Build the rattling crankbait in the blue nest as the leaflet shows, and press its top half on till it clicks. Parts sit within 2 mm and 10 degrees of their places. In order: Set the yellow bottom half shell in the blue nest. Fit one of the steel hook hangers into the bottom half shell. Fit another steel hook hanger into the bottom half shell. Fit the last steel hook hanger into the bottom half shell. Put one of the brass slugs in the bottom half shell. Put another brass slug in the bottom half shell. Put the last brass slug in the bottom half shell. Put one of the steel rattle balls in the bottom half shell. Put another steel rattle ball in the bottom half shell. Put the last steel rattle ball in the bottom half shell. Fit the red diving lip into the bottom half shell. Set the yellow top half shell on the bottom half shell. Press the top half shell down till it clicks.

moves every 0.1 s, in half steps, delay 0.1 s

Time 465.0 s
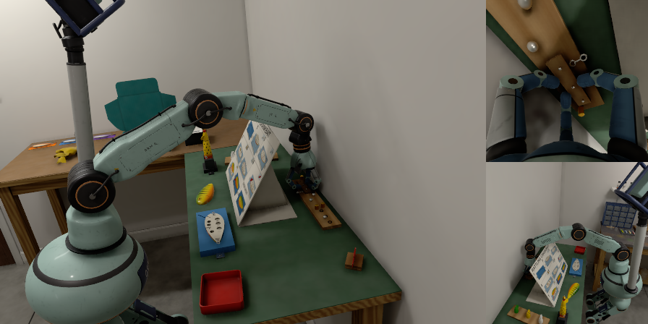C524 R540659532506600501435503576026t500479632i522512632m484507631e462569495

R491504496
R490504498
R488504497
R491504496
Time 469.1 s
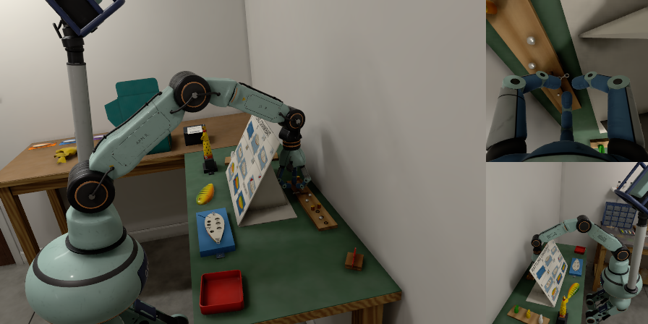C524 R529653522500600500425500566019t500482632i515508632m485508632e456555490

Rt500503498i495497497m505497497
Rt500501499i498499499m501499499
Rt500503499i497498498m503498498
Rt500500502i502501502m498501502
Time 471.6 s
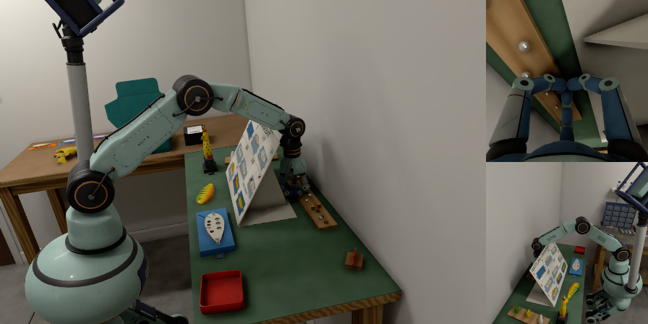C524 R529659522500600500424500565002t500491633i508505635m492505633e458558491

Ri494496494m505497496
hold
Ri494497495
hold
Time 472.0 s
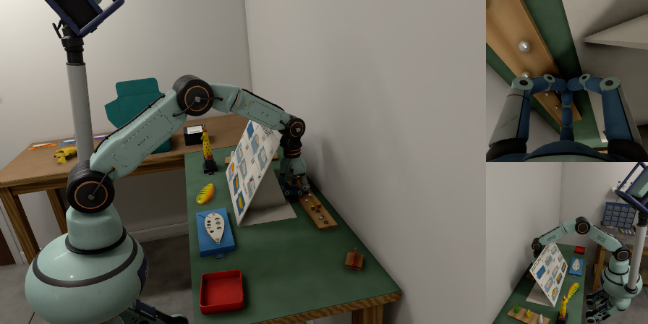C524 R529660522500600500424500565003t500491632i508505634m492505633e458558491

hold
hold
hold
R502498501
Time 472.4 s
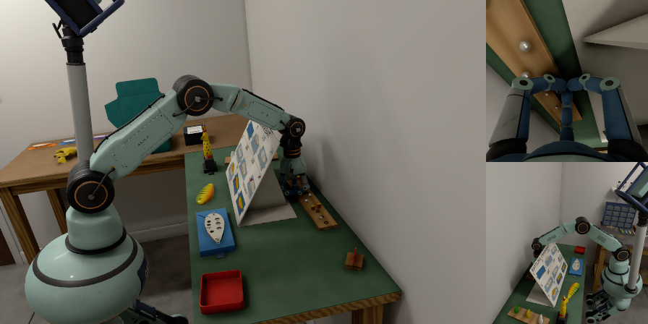C524 R529660522500600500424500565003t500491632i508505634m492505633e458558491

R502492501
R500488500t500502499m504498497
R500482500i495497496m503498498
R504470491499508502500
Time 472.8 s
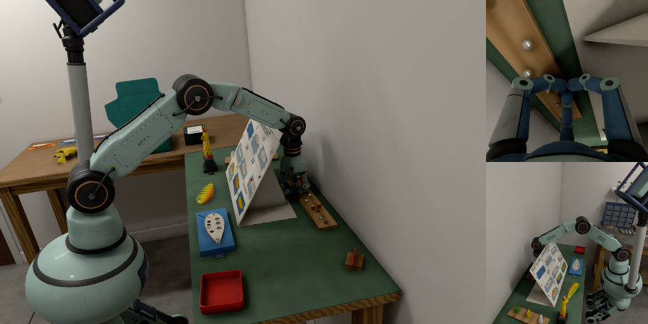C524 R529658522500600500424500565003t500491632i508505634m492505633e458557490

R508460477501520503500
R517458448503540503500
R523462420502560505500
R514474403501568507500
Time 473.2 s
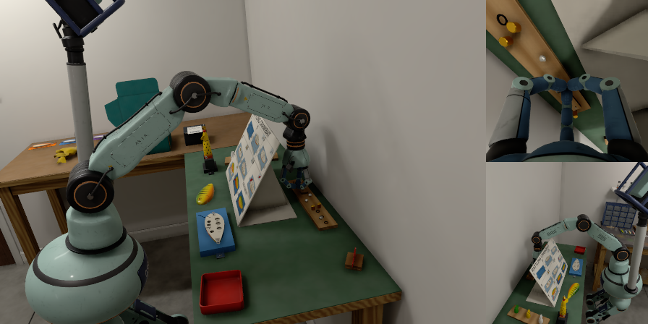C524 R531649514498600501440498580003t500491632i508505634m492505633e457554487

R497486397499570506500
R481494399500570504500i494497495m504498498
R466498401500572504500m504498497
R455502407497574505500i493497494m505498497
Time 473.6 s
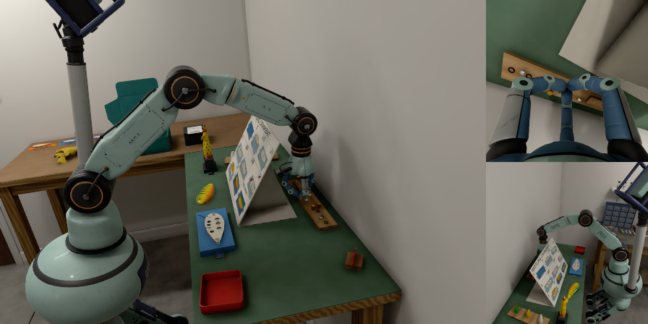C524 R530647492496600504491495599003t500491632i508505634m492505633e456549476

R443502412497578505500
R432502423496582505500
R422500431494584504500
R416500444495582502500
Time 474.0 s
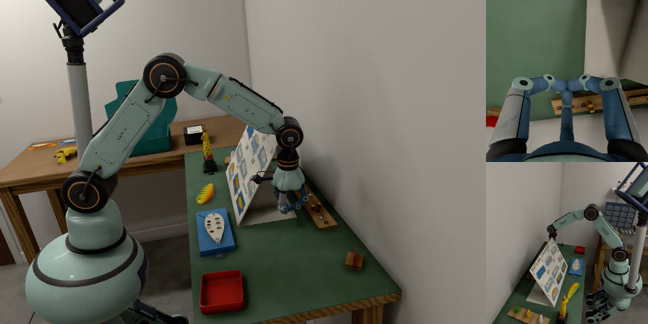C524 R516647473495600505550498587003t500491632i508505634m492505633e448539467

R412500453495582502500
R407500464495582502500
R403500477495582502500
R398500497495582502500
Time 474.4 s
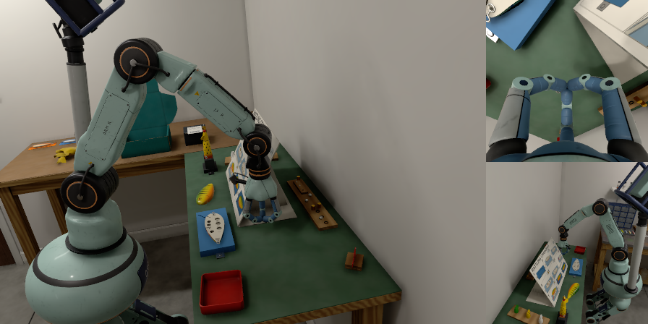C524 R496647463498600504591500540003t500491632i508505634m492505633e435528463

R396500511495580502500
R396502525495576502500
R400504531497574501500
R405510533497572501500
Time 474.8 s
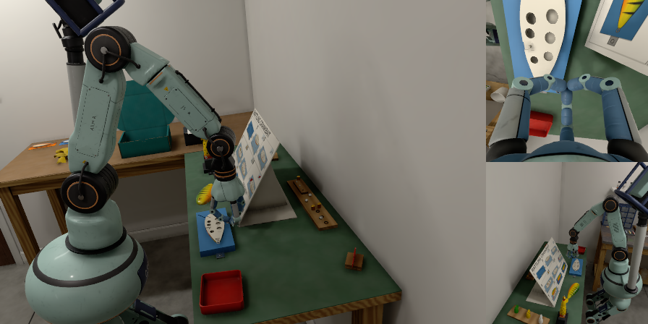C524 R474648466500600501598500482003t500491632i508505634m492505633e420520464

R417516532497564501500
R446524521497542501500
R476528509499522502500
R495518502i494497494m504498498
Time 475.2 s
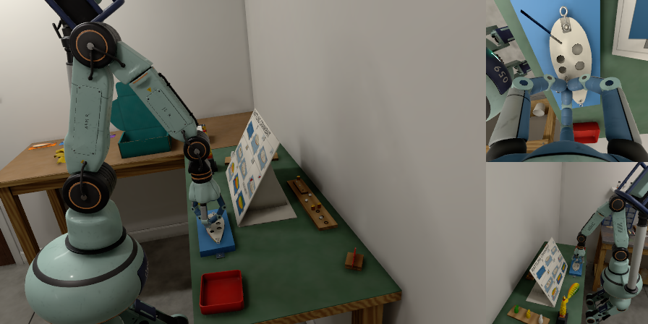C524 R458652472500600499584499445003t500491632i508505634m492505633e411517466

Rt500501499i495497495m503499498
hold
hold
R500500500
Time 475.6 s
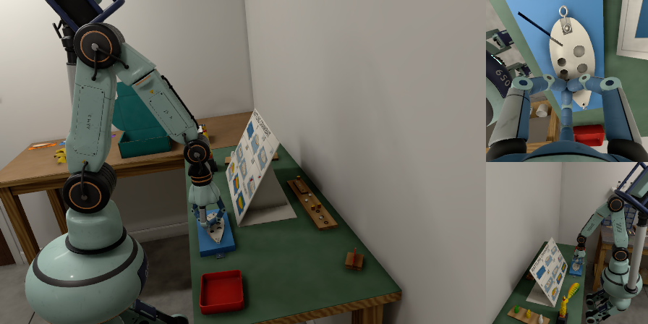C524 R458654472500600500583500444003t500490633i508505633m492505633e413518466

hold
hold
R500504500
R503506499
R503508499
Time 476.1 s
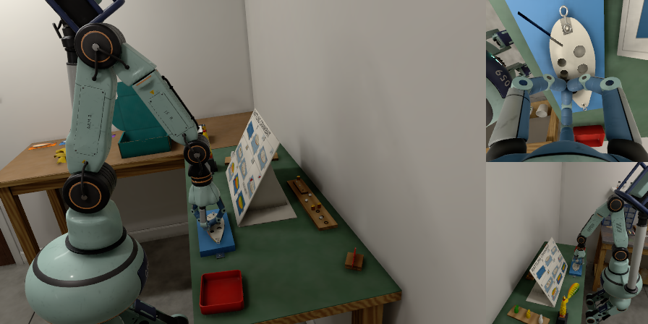C524 R458654472500600500583500444003t500490633i508505633m491505633e413518466

R500508500
R498506499
R500506500
R500504500
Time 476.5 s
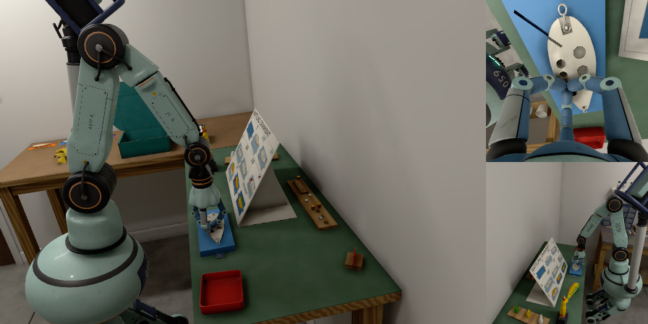C524 R458656472500600500583500444003t500490633i508505633m491505633e415518466

hold
hold
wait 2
Rt500501500i498499499m502499499
Rt500501500i499500500m501500500
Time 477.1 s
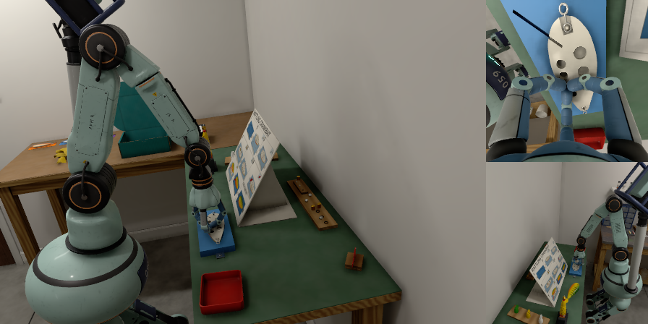C524 R458656472500600500583500444003t500490633i508505633m491504633e415518466

Rt500498500i502501500m498501500
Rt500495500i504502500m496502500
hold
Rt500497500i503502500m497502500
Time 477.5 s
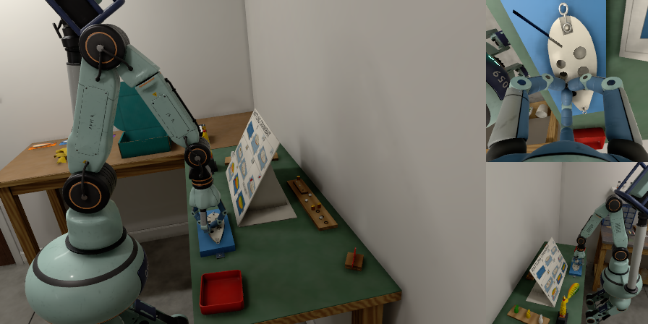C524 R458656472500600500583500444008t500487633i510506633m489506633e415518466

hold
hold
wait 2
R500492500t500496500i504502500m496502500
R503480499
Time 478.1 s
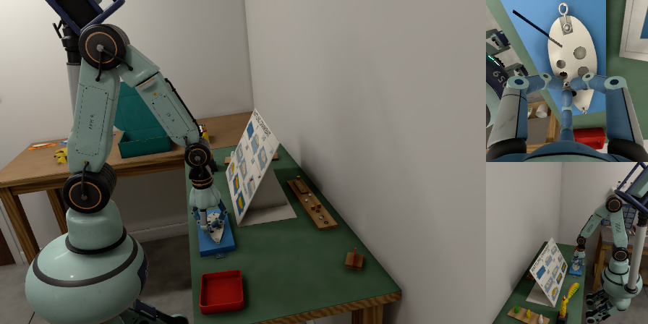C524 R458656472500600500583500444013t500485633i512507633m487507633e415518466

R508470497500496500500i504502500
R520462494501490498500
R550468483503480499500t500499500
R578480474502470501500
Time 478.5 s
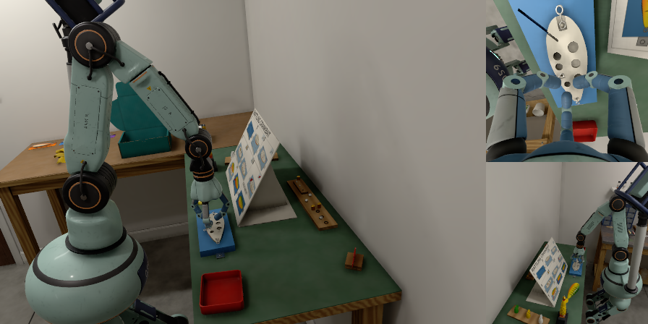C524 R462649471501600500586500449021t500481633i516509633m484509633e410517465

R595492471502466501500
R599498471502464501500
R597500470503464499500
R597502472503464499500
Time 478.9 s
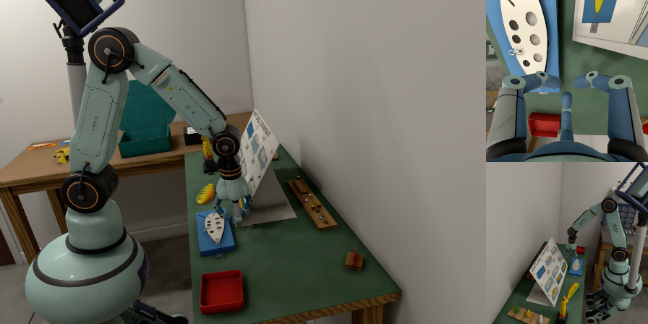C524 R483647464499600502596502473022t500481633i517509633m484509633e421521464

R598502474503462499500
R599504477503462499500
R601504482503466497500
R601504491503470497500
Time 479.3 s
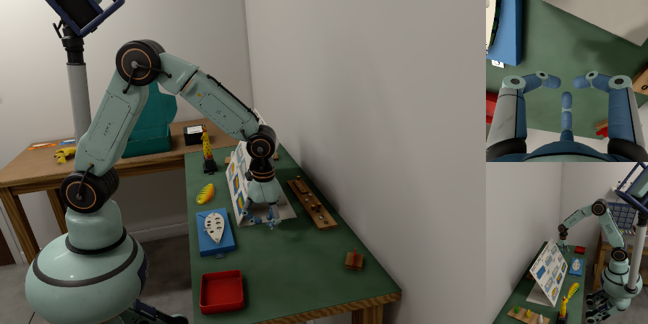C524 R504647459498600504600502501022t500481633i517509633m483509633e437529462

R598504512501474498500
R592504534499478497500
R576500559497484497500
R562498577497486497500
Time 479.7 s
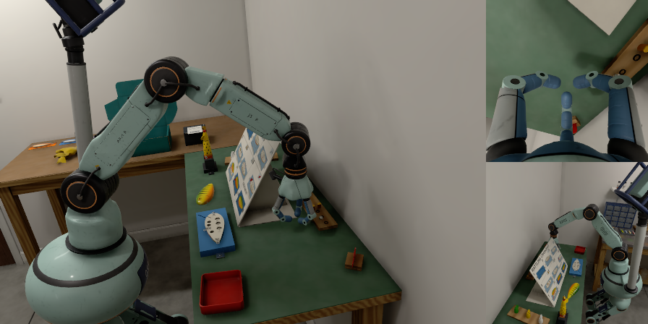C524 R525648464498600505598502520022t500481633i517509633m483509633e450541462

R552496588497486497500
R544496591495488496500
R539500588497488497500
R533508577497488497500
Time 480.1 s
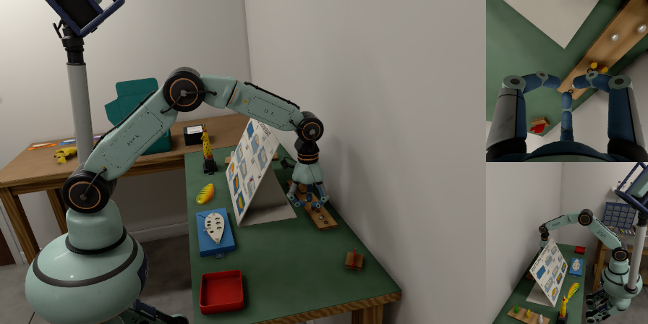C524 R536647483499600501596500529022t500481633i517509633m483509633e457549470

R523518550498492499500
R511522523
R503516508
R499506502501500498500
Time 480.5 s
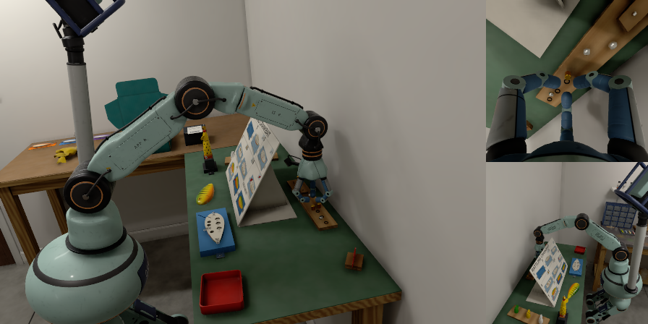C524 R540651492499600500594501534022t500481633i517509633m483509633e461556476

R498500499
hold
hold
R501512498
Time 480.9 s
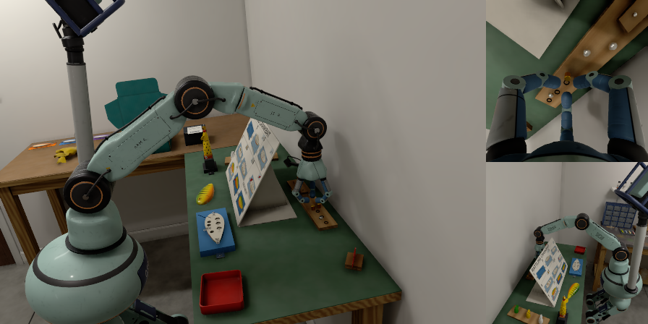C524 R540651492500600500594500534022t500481633i517509633m483509633e461556476

R503522499
R502528501
R502526501
R500522500
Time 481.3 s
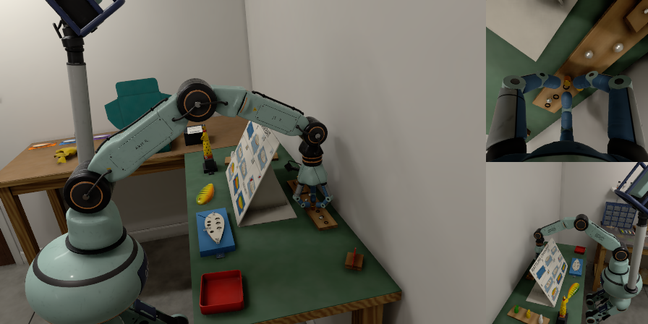C524 R540656492500600500594500534022t500481633i517509633m483509633e462558477

R500516500
R500508500
hold
hold
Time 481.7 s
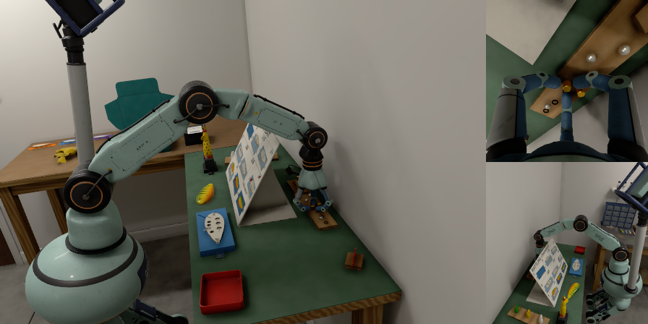C524 R541659492500600500594500534022t500481633i517509633m483509633e463560477

Rt500505500i496498500m505498500
hold
Rt500505500i496498500m505498500
Rt500504500i495497500m505497500
Rt500504500m505497500
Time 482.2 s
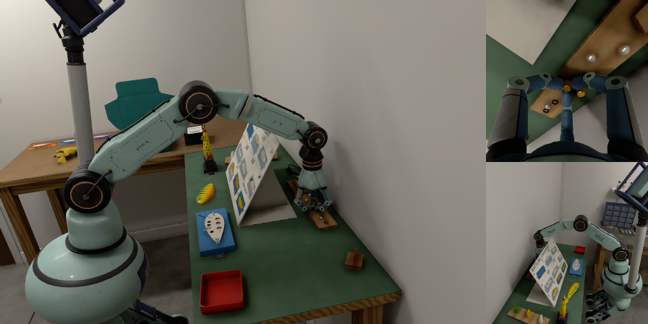C524 R541658492500600500594500534012t500486633i513508633m488507633e463560477

Rt500504500i495497500m505497500
Rt500501499i498499498m502499498
Rt500502497i495497496m504497496
Rt500503497i495497495m505497495
hold
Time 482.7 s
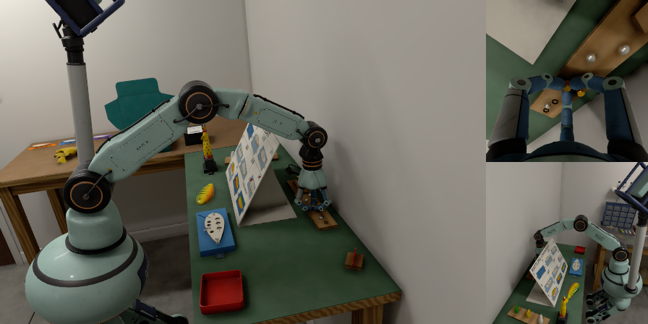C524 R541658492500600500594500534008t500487633i511506633m490506633e463560477

Ri496498497m504498497
hold
hold
R500494500
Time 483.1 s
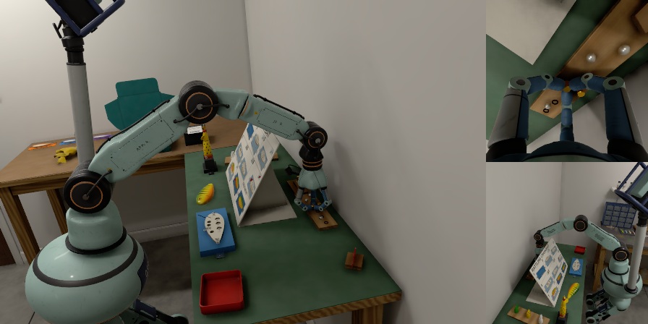C524 R541658492500600500594500534008t500488632i511506632m490505633e463560477

R500488500
R500484500
R499480497
R497472492500496500500
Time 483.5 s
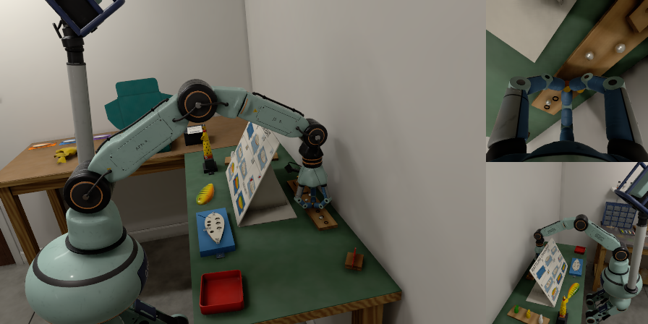C524 R541656492500600500594500534008t500488632i511506632m490505633e463559477

R492464479502492501500
R481468451502486501500
R469480424503478503500
R460492411503474503500
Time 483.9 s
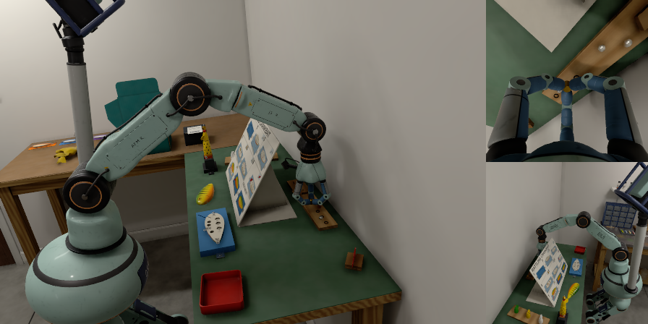C524 R537649485500600501591500542008t500488632i511506632m490505633e460553474

R452502414504474502500
R434502428502478501500
R419498445502484501500
R409494463500490500500
